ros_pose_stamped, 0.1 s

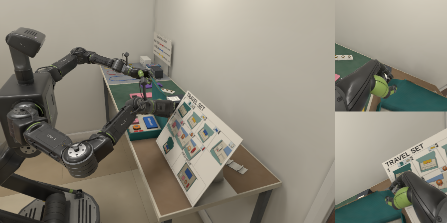R 620 -142 199, 38 82 -43, 91 -41 2, 8, tips 15 31 124, 16 64 125, 6 43 74, -10 40 66, -21 39 60. L 617 157 199, 41 -81 -42, -90 -44 -3, 8, tips 15 -31 124, 15 -64 125, 6 -43 74, -10 -41 66, -21 -39 59. Base. Camera 310 -1076 680, 28 84 -47, 96 -29 6
right_pose: {position: {x: 0.6195, y: -0.1421, z: 0.1988}, orientation: {x: -0.707, y: -0.463, z: -0.454, w: 0.283}}
right_gripper: {position: 0.0080}
right_thumb: {thumb_x: 0.0153, thumb_y: 0.0306, thumb_z: 0.1244}
right_index: {index_x: 0.0157, index_y: 0.0639, index_z: 0.1252}
right_middle: {middle_x: 0.0062, middle_y: 0.0432, middle_z: 0.0743}
right_ring: {ring_x: -0.0097, ring_y: 0.0400, ring_z: 0.0657}
right_little: {little_x: -0.0214, little_y: 0.0392, little_z: 0.0598}
left_pose: {position: {x: 0.6169, y: 0.1569, z: 0.1987}, orientation: {x: 0.710, y: -0.455, z: 0.463, w: 0.273}}
left_gripper: {position: 0.0079}
left_thumb: {thumb_x: 0.0147, thumb_y: -0.0306, thumb_z: 0.1241}
left_index: {index_x: 0.0153, index_y: -0.0637, index_z: 0.1252}
left_middle: {middle_x: 0.0065, middle_y: -0.0432, middle_z: 0.0742}
left_ring: {ring_x: -0.0100, ring_y: -0.0407, ring_z: 0.0658}
left_little: {little_x: -0.0212, little_y: -0.0393, little_z: 0.0595}
base: {forward: 0.0000, left: 0.0000, turn_left: 0.000}

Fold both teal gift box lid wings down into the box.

right_pose: {position: {x: 0.6206, y: -0.1398, z: 0.1984}, orientation: {x: -0.707, y: -0.462, z: -0.454, w: 0.283}}
right_gripper: {position: 0.0018}
right_thumb: {thumb_x: 0.0153, thumb_y: 0.0352, thumb_z: 0.1246}
right_index: {index_x: 0.0157, index_y: 0.0602, index_z: 0.1254}
right_middle: {middle_x: 0.0061, middle_y: 0.0441, middle_z: 0.0742}
right_ring: {ring_x: -0.0097, ring_y: 0.0400, ring_z: 0.0668}
right_little: {little_x: -0.0211, little_y: 0.0384, little_z: 0.0594}
left_pose: {position: {x: 0.6181, y: 0.1543, z: 0.1981}, orientation: {x: 0.710, y: -0.455, z: 0.463, w: 0.273}}
left_gripper: {position: 0.0020}
left_thumb: {thumb_x: 0.0147, thumb_y: -0.0336, thumb_z: 0.1241}
left_index: {index_x: 0.0153, index_y: -0.0597, index_z: 0.1252}
left_middle: {middle_x: 0.0065, middle_y: -0.0442, middle_z: 0.0742}
left_ring: {ring_x: -0.0100, ring_y: -0.0397, ring_z: 0.0658}
left_little: {little_x: -0.0212, little_y: -0.0383, little_z: 0.0595}
